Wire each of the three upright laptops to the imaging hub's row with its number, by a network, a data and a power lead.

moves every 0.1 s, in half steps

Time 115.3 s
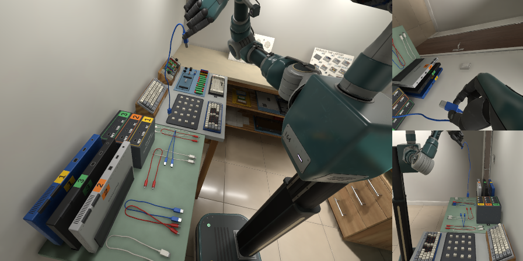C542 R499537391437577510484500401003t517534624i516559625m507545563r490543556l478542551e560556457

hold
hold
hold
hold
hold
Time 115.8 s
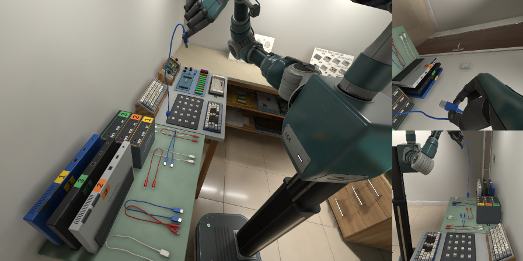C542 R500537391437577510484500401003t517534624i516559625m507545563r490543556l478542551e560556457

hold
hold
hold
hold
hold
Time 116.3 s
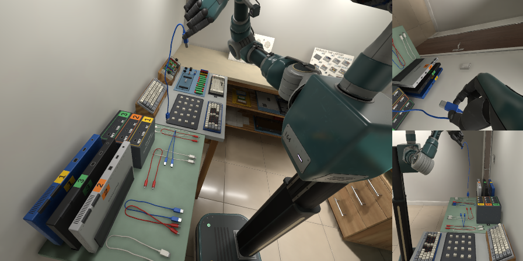C542 R500537391437577510484500401003t517534624i516559625m507545563r490543556l478542551e560556457

hold
hold
hold
hold
hold
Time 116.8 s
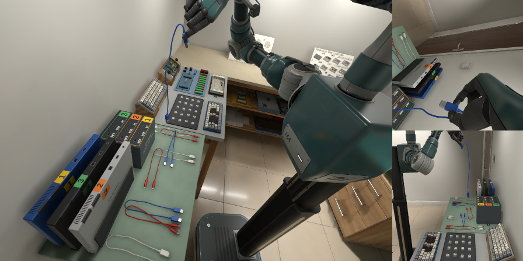C542 R500537391437577510484500401003t517534624i516559625m507545563r490543556l478542551e560556457

hold
hold
hold
hold
hold
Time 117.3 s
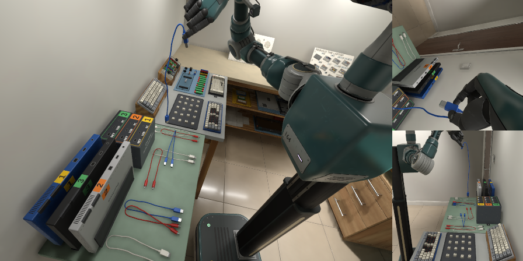C542 R500537391437577510484500401003t517534624i516559625m507545563r490543556l478542551e560556457

hold
hold
hold
hold
hold
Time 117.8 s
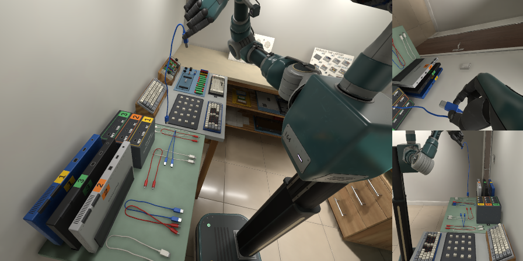C542 R500537391437577510484500401003t517534624i516559625m507545563r490543556l478542551e560556457

hold
hold
hold
hold
hold
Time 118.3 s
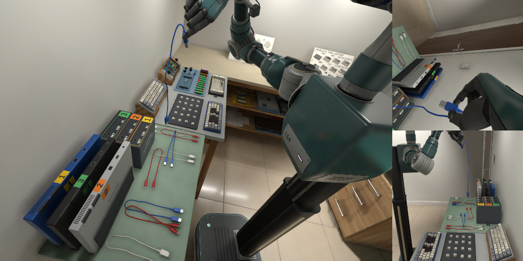C542 R500537391437577510484500401003t517534624i516559625m507545563r490543556l478542551e560556457

hold
hold
hold
hold
hold
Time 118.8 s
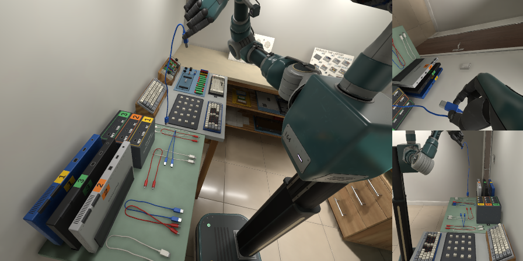C542 R500537391437577510484500401003t517534624i516559625m507545563r490543556l478542551e560556457

hold
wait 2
R502500496
R494504495500500502500
R479512492500500504500
R465524489501502508500
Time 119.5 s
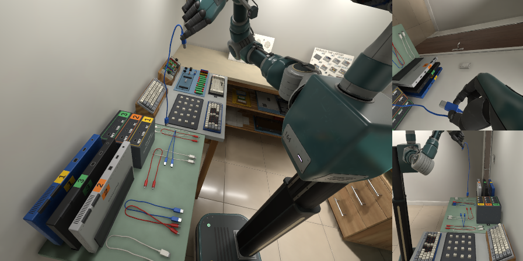C542 R497538391436576510484500401003t517534624i516559625m507545563r490543556l478542551e559557457

R451534486503502510500e496524498
R443546485503502512500e492534495
R436556483503502514500e494540495
R434564481503504516500e500540496
R434572481501502518500t501511497i502489497e504546494
